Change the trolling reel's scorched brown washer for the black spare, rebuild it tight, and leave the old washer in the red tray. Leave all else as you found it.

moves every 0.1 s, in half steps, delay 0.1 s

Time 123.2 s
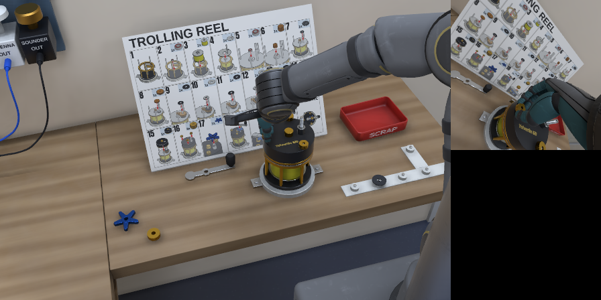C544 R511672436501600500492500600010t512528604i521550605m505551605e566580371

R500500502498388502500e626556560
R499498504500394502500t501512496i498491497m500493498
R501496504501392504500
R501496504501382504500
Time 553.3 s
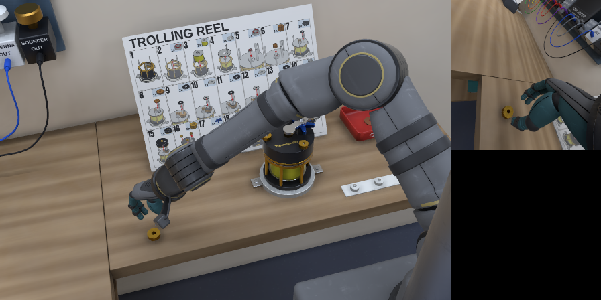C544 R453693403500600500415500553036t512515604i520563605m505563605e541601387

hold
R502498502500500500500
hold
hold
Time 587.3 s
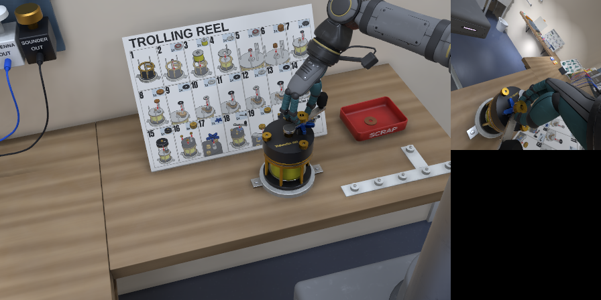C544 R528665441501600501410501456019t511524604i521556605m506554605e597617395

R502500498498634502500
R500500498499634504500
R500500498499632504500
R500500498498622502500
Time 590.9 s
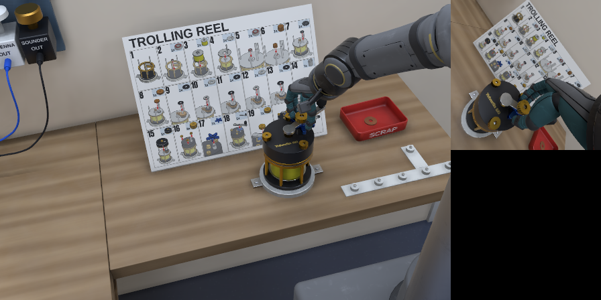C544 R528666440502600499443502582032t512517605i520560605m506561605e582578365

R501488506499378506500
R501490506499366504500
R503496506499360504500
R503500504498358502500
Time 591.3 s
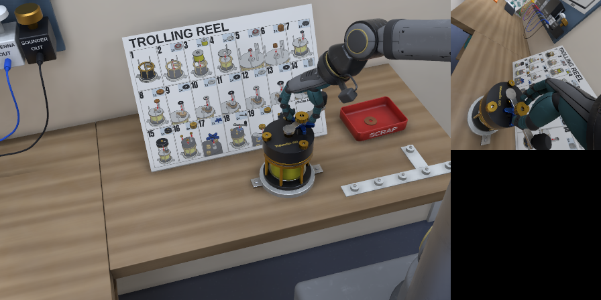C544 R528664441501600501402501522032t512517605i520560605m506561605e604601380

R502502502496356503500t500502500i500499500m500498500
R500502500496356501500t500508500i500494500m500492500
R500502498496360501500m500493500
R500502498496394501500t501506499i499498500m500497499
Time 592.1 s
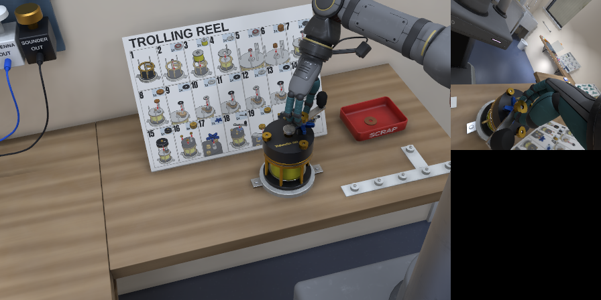C544 R528665441500600500436500423020t512524604i520557605m506555604e588619399

Rt501510498i499494499m500495499
R502498498498516500500t502513496i499493498
R502498500498556500500e551488476
R502498500498596500500t502515496i499492498m499494498
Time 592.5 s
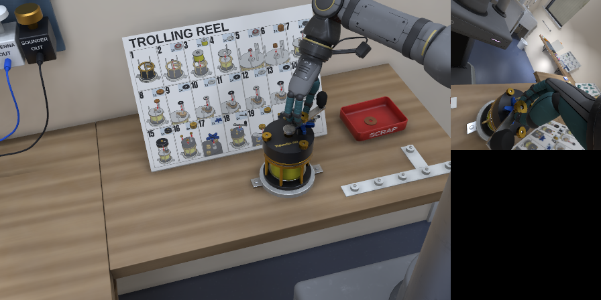C544 R528665441500600500429500430019t512524604i520556605m506555605e591619398

R502498498500622500500
R502498498500632500500e583436421
R500498498498634502500
R500498498498634502500
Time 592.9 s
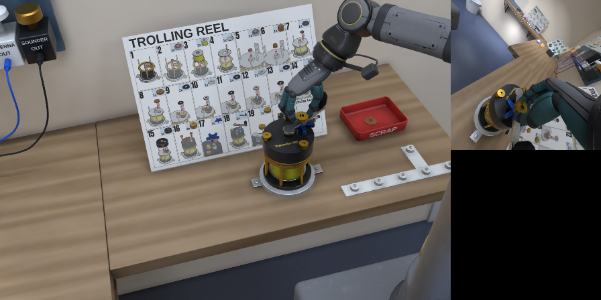C544 R529665441501600501400502494019t511524604i520556605m505554605e604609386

R500500498499632504500
R500500498500626502500
R500500498500616502500
R498502498500604500500
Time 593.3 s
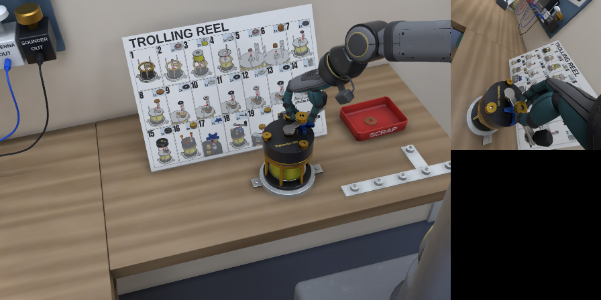C544 R529665441501600500417501556019t510524604i520556605m505554605e601593375

R500502500500592502500
R500500500500586500500
R500498500500584500500t506515496
R498498500500588500500
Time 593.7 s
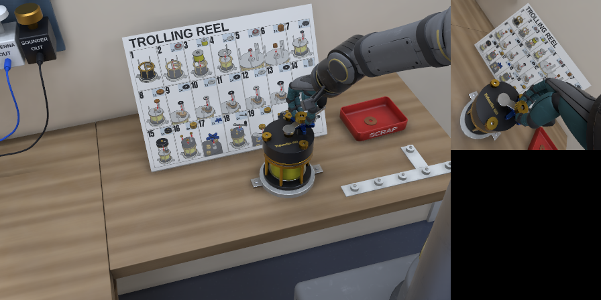C544 R529665441500600499458501591019t509524604i520555605m505554605e577577362

R498498500502594500500
R500498502502606500500
R503498504504618499500m500490497
R503498504502628500500
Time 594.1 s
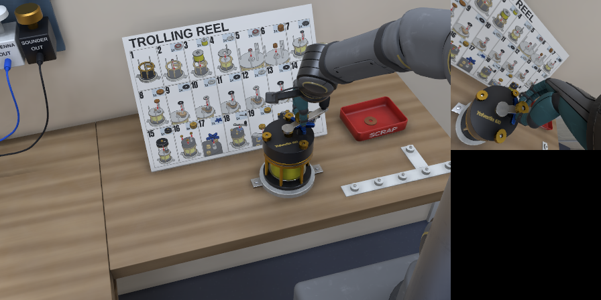C544 R528665441499600499520501598020t509524604i520555605m506558606e564576360

R505498503502632498500e463536576
R506498501500634498500t507514496i499496499m498488495
R510500499500634498500t504515495i500497499m497488495
R513500492498636498500t500513496i500497499
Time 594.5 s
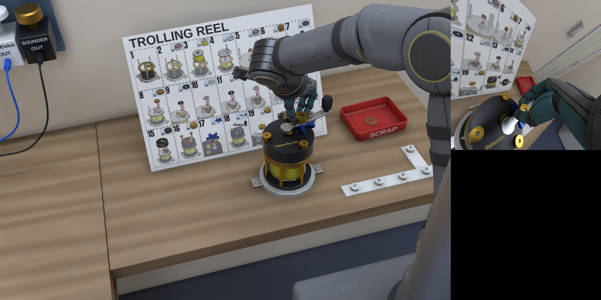C544 R527665443499600501582501558012t517530603i519550604m508559607e557583373

R512500488496636499500
R510500484496620499500i500498500
R505500481496580499500m497488496
R503500477496526499500t498503499m497490496
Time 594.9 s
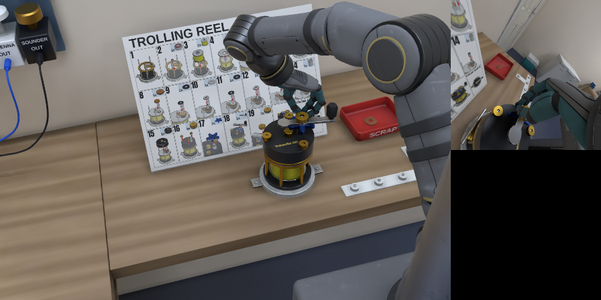C544 R529665444500600502600501493003t516537601i519548604m509556606e550593384

R498498476496464499500t497495502i500504501m497495498
R496498476494418499500t496485503i501510501m496502499e528454459
R499498478496390499500t495481503i501512501m496506499e540442443
R501498482496380499500t494481502
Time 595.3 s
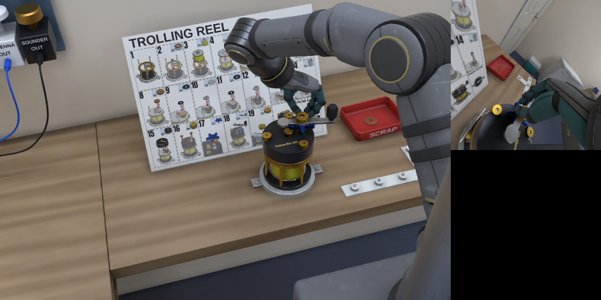C544 R528665443499600502596500526018t517527604i520556605m508559606e553587379

R504498487498376498500t494486501i500505501m496503499
R501500494498376498500t496491500
R500500498498376498500t499499500m499500500
R500500498498378500500t501503500m501499500
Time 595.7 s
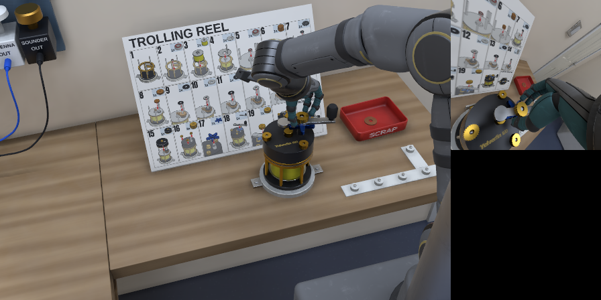C544 R529665441500600500563500578036t511514604i520561606m505562605e559580369

R502500498498378500500
R502500500500382502500
R502500500500392502500
R501498504502404502500
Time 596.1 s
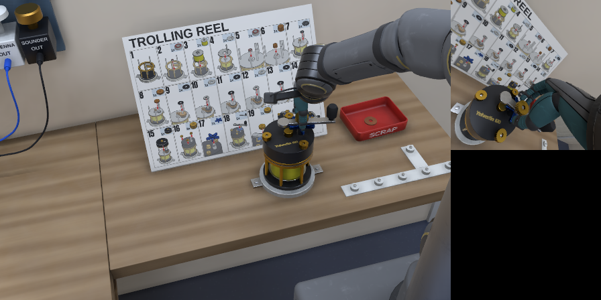C544 R529665440500600499490501599031t512517604i520561606m506561605e566575358

R501500506502410502500t500505500i500494500m500496500e577512527
R501500506500410502500t500510500m500490500
R501494506501410504500t500511500i500494499m500490500
R501488504501432504500t500504500i500498499m500501500
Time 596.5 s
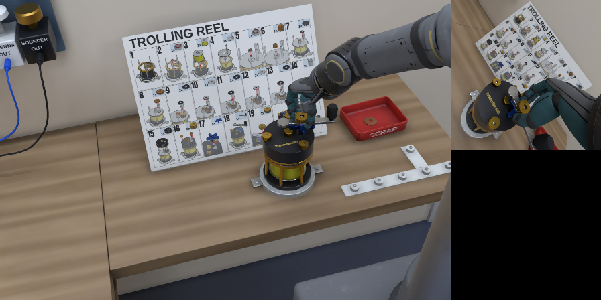C544 R529666441502600499441502581022t513523605i520558606m506556606e581579364

R500490502503460504500t500503499i500495499m500499499
Rt500510497i499493499m499497498
Rt501515495i499490498m499493497
hold
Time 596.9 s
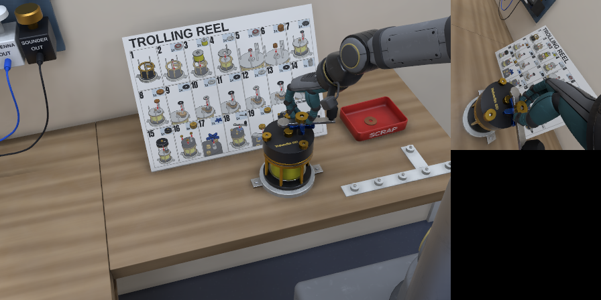C544 R529665441500600501428500569020t513523605i520555606m505555605e590582368

Rt501511497m500495499
R500498502498512500500t501513497m500495499
R500500500498536500500t501513496
R500502500498560500500
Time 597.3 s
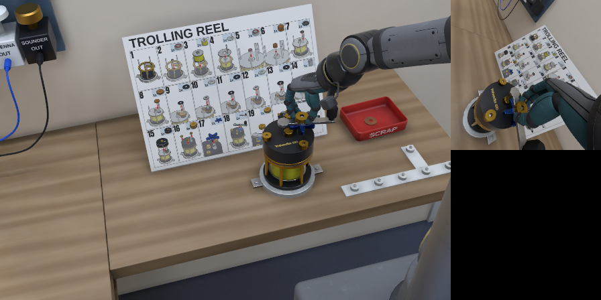C544 R529665441500600500433500574019t512523605i520554605m505554605e587581366

R500502500500572498500
R500500500500578500500t504515496m500494497
R502498500500580500500t506517496i499494499m500492497
R502498502500586500500t508518495i498494499
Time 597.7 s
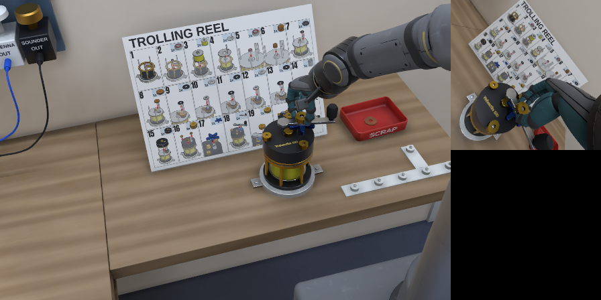C544 R528665441500600499469501595018t507524604i521553605m505555605e569575359

R502496502502594500500t510518495i498492498m500490497
R503496504502604498500i498491497m499489496
R505498503504616497500
R505498503502624498500e467526562
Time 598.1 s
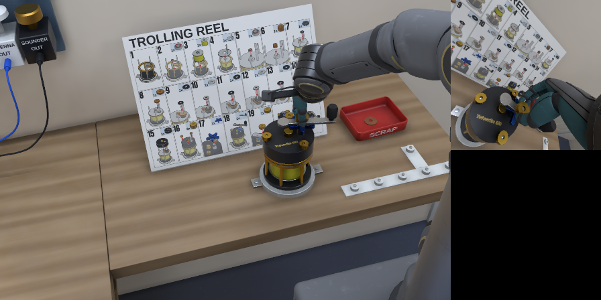C544 R528665441499600499517501599018t512524604i520553605m506557606e563575359

R506498501502628498500
R508498501500630498500
R510498497500630498500t499515495m500486494
R509500495498630498500
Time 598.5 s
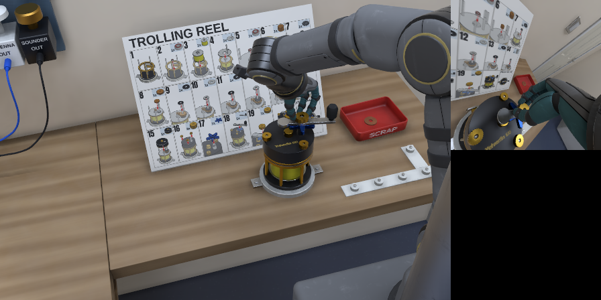C544 R528665442499600501584501554011t519529603i520548604m505556606e555583373

R507500491498630498500t495511496m499485494
R506500489496612499500
R502500488496572499500
Rt496512496i500500501
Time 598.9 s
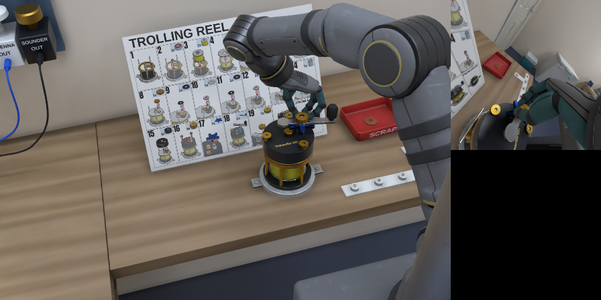C544 R529665443500600501600500492010t517529603i519546603m506556606e549593383

hold
R498500486498502500500
Rt494513495i499498499
R500498498500500500500
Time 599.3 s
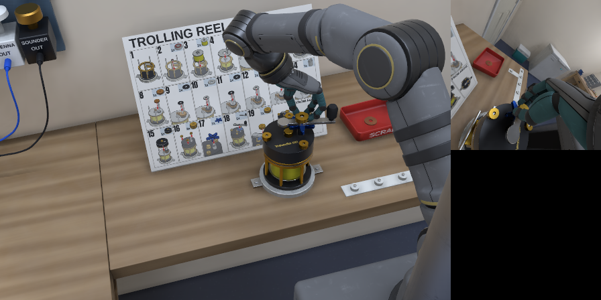C544 R529665443500600501599500487011t518528604i520548605m505555606e549593384

Rt492513496
R499498496
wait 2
R502498498500500500500t493513495i500499500m500486493
hold
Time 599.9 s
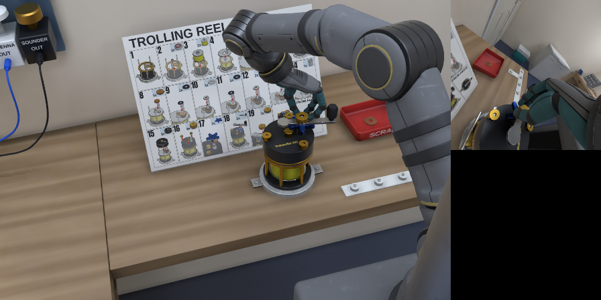C544 R529665443500600501599500487011t516528604i519547604m505555606e548594384

hold
Rt492512495i499496498m499488494
Rt494510496i500497499m499490496
Rt498504499i500499500m500496499
Rt501500500i500502501m500501500
Rt501499500i500503501m500501500
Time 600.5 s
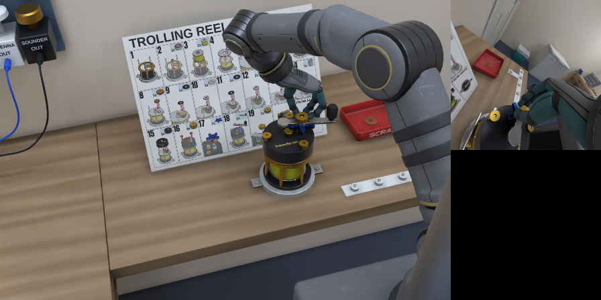C544 R529664443501600502599499487012t516526604i519546604m506555605e548594384

Rt500499500i500504501m500502500
R500500498t499498500i500504500m500502500
Rt498495500i500508500m500505500
Rt497488500i500516500m500509500
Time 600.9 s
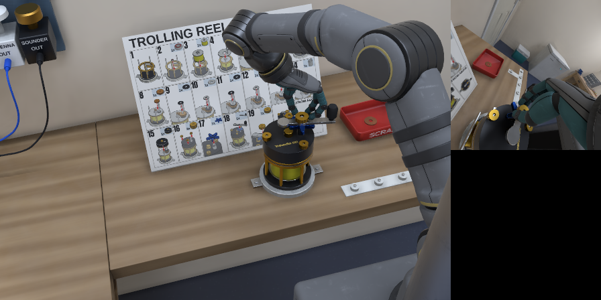C544 R529664443501600502599500487019t516524605i519551604m506558606e548594384

Rt496489500i501514501m500507500
Rt498493500i501508501m500503500
Rt499498500
hold
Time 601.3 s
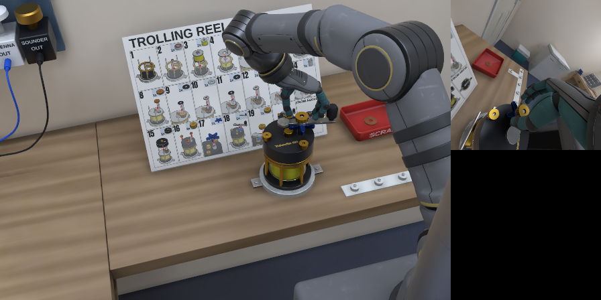C544 R529664443501600501599500487038t513514605i520564606m506564606e548594384

R502498500
R499486496498500500500
R499468490496500501500
R499446490
R499430492498498502500t499499500i500502500m499501500
R501428492500490502500t499493500i500508500m499507500
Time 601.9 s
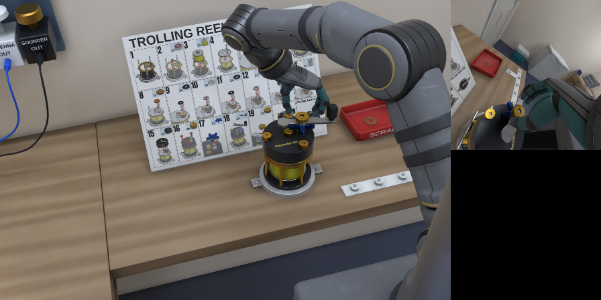C544 R529660442500600500599500487037t513514605i520564606m506564606e549592383

R500434488500478500500t500488500i500513500m500513500
R501450480500452500500t500485500i500515500m500515500
R499466470500428500500
R501476464500412500500
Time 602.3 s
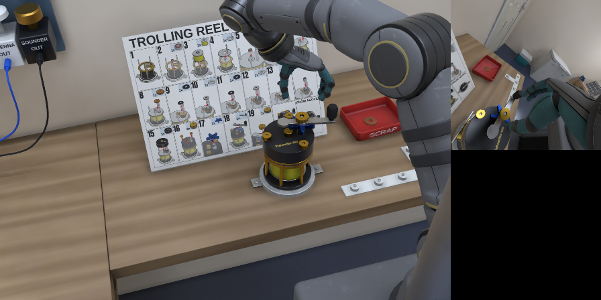C544 R528648439500600500600500504063t513502605i520578606m505577606e552584374

R500482460500404498500
R502482459500404498500
R500484458500402500500
R500484458500402500500
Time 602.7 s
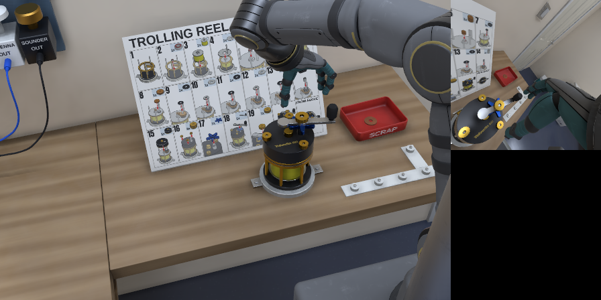C544 R528645432500600500583500556071t513498605i520581606m505581606e559575357

R500484458500402500500
R500484460500404500500
R500484462500404500500
R500484462500404500500
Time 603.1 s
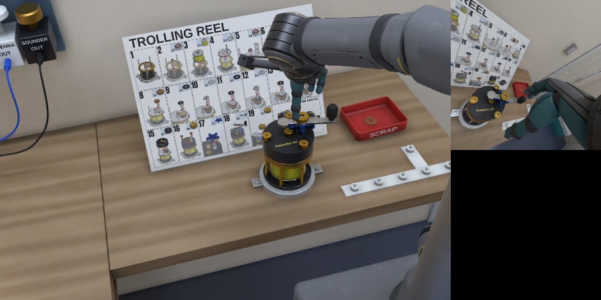C544 R528643425500600500539500592071t513498605i520581606m505581606e566572338

R501482464500406500500
R499484470500420500500
R501488478500440500500
R500494488500464500500
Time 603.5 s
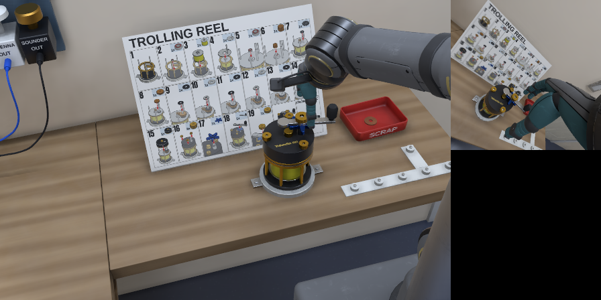C544 R528640419500600500489500599071t513498605i520581606m505581606e573574327

hold
hold
hold
hold
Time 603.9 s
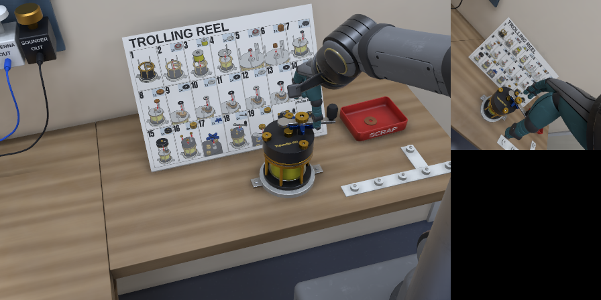C544 R527640417500600501477499597071t513498605i520581606m505581606e574574326

hold
hold
hold
hold
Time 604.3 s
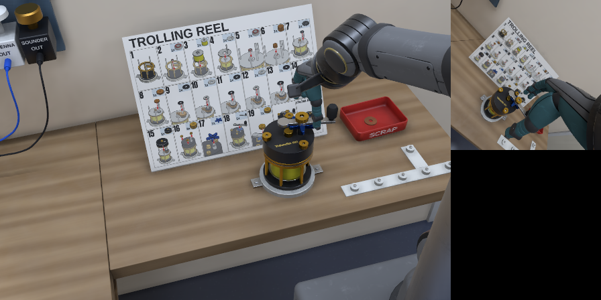C544 R527640417500600500478500597071t513498605i520581606m505581606e574574326

hold
hold
hold
hold
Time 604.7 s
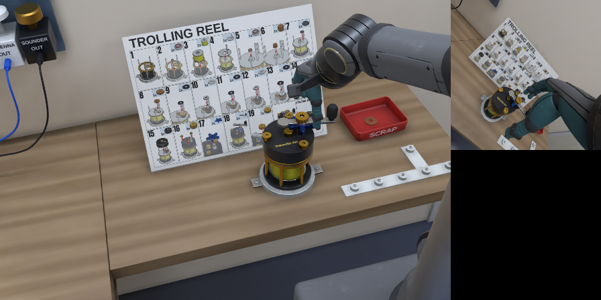C544 R527640417500600500478500597071t513498605i520581606m505581606e574574326

done
